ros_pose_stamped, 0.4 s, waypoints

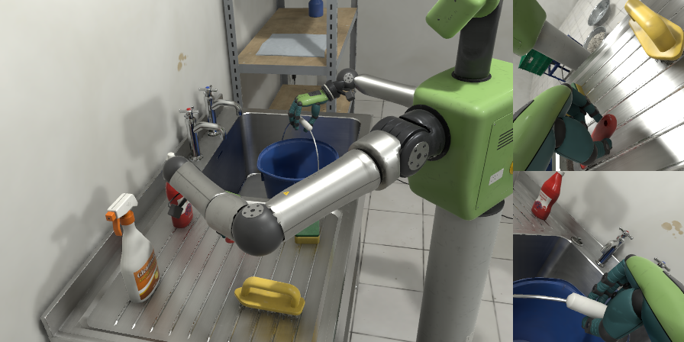R 628 18 999, 15 40 -90, 39 81 43, 21, tips 15 15 124, 21 51 125, 4 53 125, -12 52 122, -28 54 109. L 333 481 968, 11 -13 -98, 74 67 -1, 14, tips 14 -26 124, 16 -67 126, 6 -44 65, -10 -40 58, -21 -40 52. Camera -525 956 1763, 71 -47 -53, -59 -81 -7
right_pose: {position: {x: 0.6284, y: 0.0185, z: 0.9987}, orientation: {x: 0.212, y: 0.952, z: 0.219, w: 0.029}}
right_gripper: {position: 0.0211}
right_thumb: {thumb_x: 0.0150, thumb_y: 0.0155, thumb_z: 0.1242}
right_index: {index_x: 0.0209, index_y: 0.0507, index_z: 0.1253}
right_middle: {middle_x: 0.0041, middle_y: 0.0525, middle_z: 0.1251}
right_ring: {ring_x: -0.0125, ring_y: 0.0524, ring_z: 0.1220}
right_little: {little_x: -0.0280, little_y: 0.0543, little_z: 0.1092}
left_pose: {position: {x: 0.3329, y: 0.4807, z: 0.9679}, orientation: {x: 0.405, y: 0.910, z: -0.039, w: 0.078}}
left_gripper: {position: 0.0142}
left_thumb: {thumb_x: 0.0145, thumb_y: -0.0260, thumb_z: 0.1245}
left_index: {index_x: 0.0156, index_y: -0.0668, index_z: 0.1255}
left_middle: {middle_x: 0.0065, middle_y: -0.0436, middle_z: 0.0654}
left_ring: {ring_x: -0.0096, ring_y: -0.0403, ring_z: 0.0578}
left_little: {little_x: -0.0213, little_y: -0.0400, little_z: 0.0523}

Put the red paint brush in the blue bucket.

right_pose: {position: {x: 0.6320, y: 0.0296, z: 0.9999}, orientation: {x: 0.211, y: 0.952, z: 0.220, w: 0.033}}
right_gripper: {position: 0.0000}
right_thumb: {thumb_x: 0.0156, thumb_y: 0.0340, thumb_z: 0.1223}
right_index: {index_x: 0.0204, index_y: 0.0450, index_z: 0.1229}
right_middle: {middle_x: 0.0041, middle_y: 0.0502, middle_z: 0.1237}
right_ring: {ring_x: -0.0124, ring_y: 0.0492, ring_z: 0.1219}
right_little: {little_x: -0.0279, little_y: 0.0508, little_z: 0.1091}
left_pose: {position: {x: 0.3593, y: 0.4510, z: 1.0375}, orientation: {x: 0.348, y: 0.936, z: -0.024, w: 0.036}}
left_gripper: {position: 0.0000}
left_thumb: {thumb_x: 0.0165, thumb_y: -0.0380, thumb_z: 0.1215}
left_index: {index_x: 0.0162, index_y: -0.0558, index_z: 0.1230}
left_middle: {middle_x: 0.0065, middle_y: -0.0446, middle_z: 0.0629}
left_ring: {ring_x: -0.0101, ring_y: -0.0411, ring_z: 0.0566}
left_little: {little_x: -0.0210, little_y: -0.0404, little_z: 0.0518}
